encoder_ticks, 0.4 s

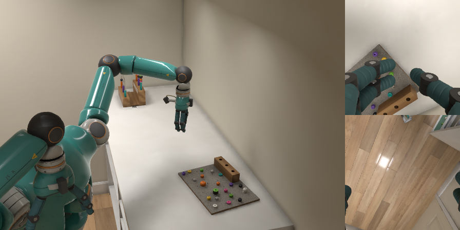R joints 169 100 -91 121 140 -115 4, 278 -284 1166, -1 0 -100, 47 88 0, 126, tips 0 -75 146, 12 74 147, -12 74 147. L joints 72 134 -58 101 -58 82 82, 326 573 996, 0 0 -100, 2 100 0, 18, tips 0 18 145, 12 -17 147, -12 -16 147. Torso joints 395. Base. Camera 731 -890 1772, -27 86 -43, 96 30 0
3972,3184,1017,3429,3638,735,2092,126,0,-75,146,12,74,147,-12,74,147,2869,3572,1383,3195,1387,2979,2975,18,0,18,145,12,-17,147,-12,-16,147,395,0,0,2048

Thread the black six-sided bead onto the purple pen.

3971,3183,1016,3428,3637,735,2091,126,0,-75,146,12,74,147,-12,74,147,2858,3540,1405,3185,1373,2981,2982,18,0,18,145,12,-17,147,-12,-17,147,395,0,0,2048
